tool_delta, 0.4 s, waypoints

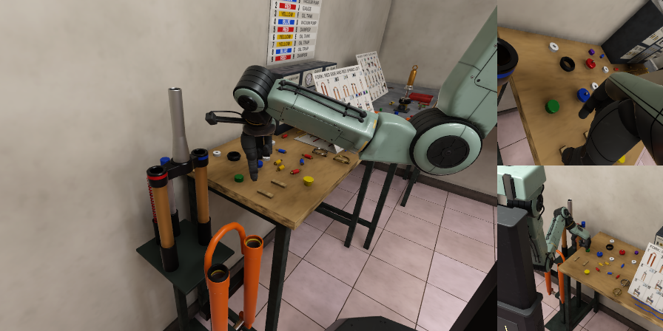R 29 353 637, 10 99 -6, 7 5 100, 35, tips 19 19 149, 19 94 150, 8 52 90, -13 48 80. Base. Camera 622, 2 48 88, 100 -3 0

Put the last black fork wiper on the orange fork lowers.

R564647495485458472499t500500500i500500500m500500500r500500500 B500500500
